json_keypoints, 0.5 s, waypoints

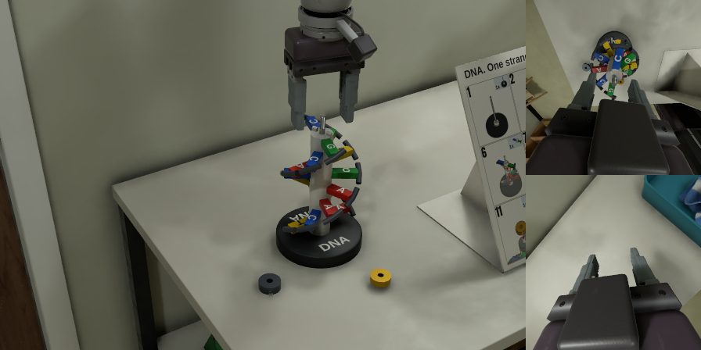R 276 -558 1004, 46 -37 -80, -63 -78 0, 60. L 297 408 1020, 0 0 -100, -27 -96 0, 60. Base. Camera -444 941 1522, 72 -42 -55, -52 -86 -1
{"right": {"points": [220.7, -513.3, 1101.0, 301.1, -527.3, 1004.4, 251.0, -589.3, 1004.6]}, "left": {"points": [297.0, 407.7, 1140.3, 286.3, 369.4, 1020.3, 307.5, 446.1, 1020.3]}, "base": [0.0, 0.0, 0.000]}

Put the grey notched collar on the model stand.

{"right": {"points": [221.0, -513.3, 1101.0, 301.3, -527.3, 1004.4, 251.2, -589.3, 1004.6]}, "left": {"points": [234.8, 507.0, 1138.5, 223.0, 452.1, 1025.2, 251.0, 525.8, 1014.5]}}
